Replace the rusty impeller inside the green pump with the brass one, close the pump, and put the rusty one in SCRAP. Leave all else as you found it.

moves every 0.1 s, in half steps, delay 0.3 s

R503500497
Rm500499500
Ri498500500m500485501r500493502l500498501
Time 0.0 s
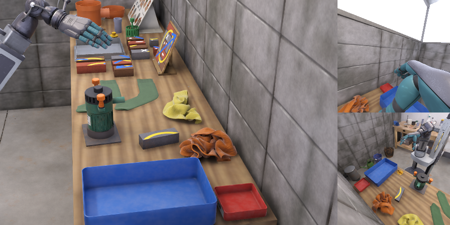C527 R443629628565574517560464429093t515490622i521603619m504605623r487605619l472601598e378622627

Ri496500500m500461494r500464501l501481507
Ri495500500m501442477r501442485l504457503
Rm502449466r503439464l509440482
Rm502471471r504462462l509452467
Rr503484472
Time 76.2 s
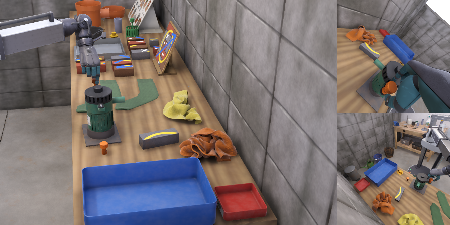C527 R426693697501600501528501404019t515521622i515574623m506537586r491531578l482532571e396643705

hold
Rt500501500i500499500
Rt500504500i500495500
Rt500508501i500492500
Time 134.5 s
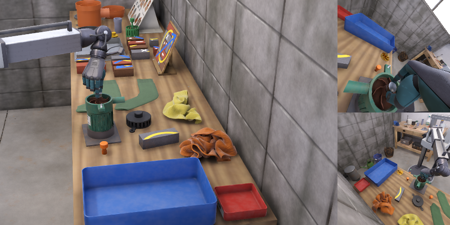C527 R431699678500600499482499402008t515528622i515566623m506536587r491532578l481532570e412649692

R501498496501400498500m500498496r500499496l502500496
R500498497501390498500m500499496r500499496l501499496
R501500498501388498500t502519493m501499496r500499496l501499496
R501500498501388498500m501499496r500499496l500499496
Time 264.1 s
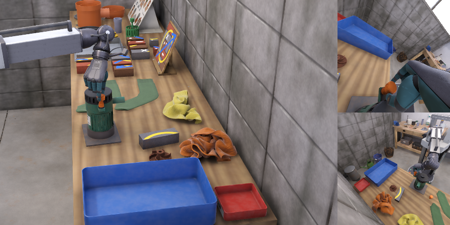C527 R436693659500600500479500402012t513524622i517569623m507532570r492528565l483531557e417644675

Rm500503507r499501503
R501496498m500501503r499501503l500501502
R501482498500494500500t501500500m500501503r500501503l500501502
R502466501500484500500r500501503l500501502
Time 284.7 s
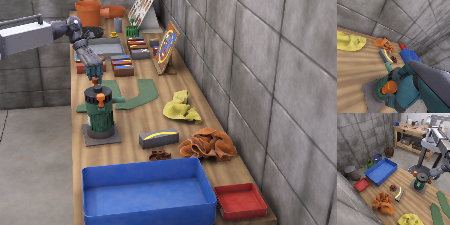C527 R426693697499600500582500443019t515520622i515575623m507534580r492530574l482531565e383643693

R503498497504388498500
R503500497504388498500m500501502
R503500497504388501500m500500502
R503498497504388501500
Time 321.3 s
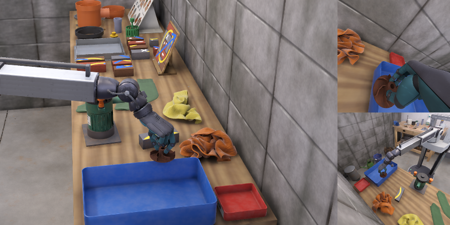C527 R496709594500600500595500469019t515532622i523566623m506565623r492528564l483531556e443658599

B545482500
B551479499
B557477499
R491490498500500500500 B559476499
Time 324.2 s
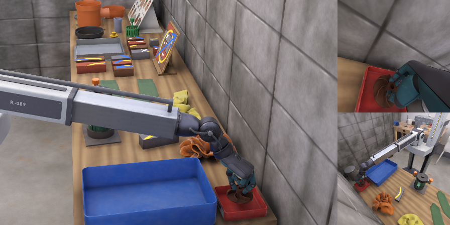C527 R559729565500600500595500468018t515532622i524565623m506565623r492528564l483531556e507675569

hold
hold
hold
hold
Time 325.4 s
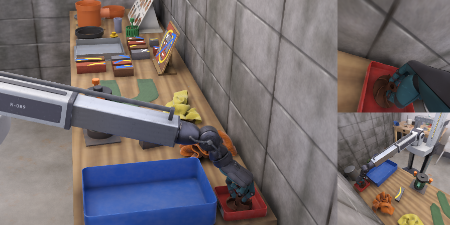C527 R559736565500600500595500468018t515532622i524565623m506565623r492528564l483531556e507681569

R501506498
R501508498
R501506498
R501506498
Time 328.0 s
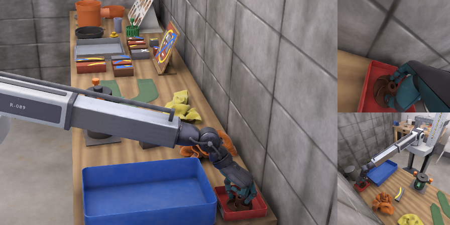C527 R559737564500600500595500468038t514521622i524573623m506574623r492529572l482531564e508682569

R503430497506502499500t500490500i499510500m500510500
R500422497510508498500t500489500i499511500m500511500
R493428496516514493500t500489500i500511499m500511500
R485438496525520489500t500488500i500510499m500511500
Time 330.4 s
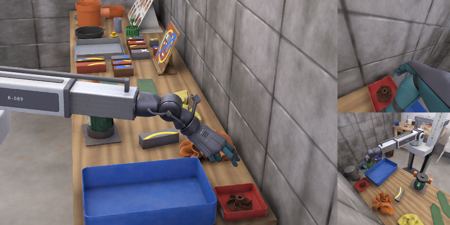C527 R542697565534586538575500434093t515490622i524604619m507605623r492532579l482532570e477655563

done
